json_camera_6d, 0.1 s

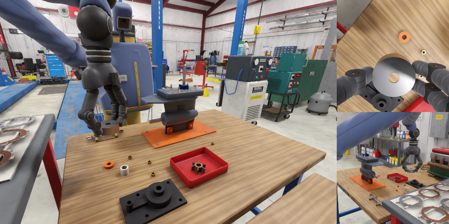R -182 36 463, -2 94 34, 36 -31 88, 53, tips 0 -38 176, 15 37 178, -15 37 178. Camera 384, 2 -94 -33
{"arm": {"position": [-0.182, 0.036, 0.463], "rotation": [-0.932, -0.140, 0.335, 0.362, -0.307, 0.880], "gripper": 0.053, "thumb": [0.000, -0.038, 0.176], "index": [0.015, 0.037, 0.178], "middle": [-0.015, 0.037, 0.178]}}

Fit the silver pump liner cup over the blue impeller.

{"arm": {"position": [-0.157, -0.012, 0.478], "rotation": [-0.932, -0.144, 0.333, 0.362, -0.310, 0.879], "gripper": 0.039, "thumb": [0.000, -0.024, 0.172], "index": [0.015, 0.026, 0.175], "middle": [-0.015, 0.027, 0.175]}}
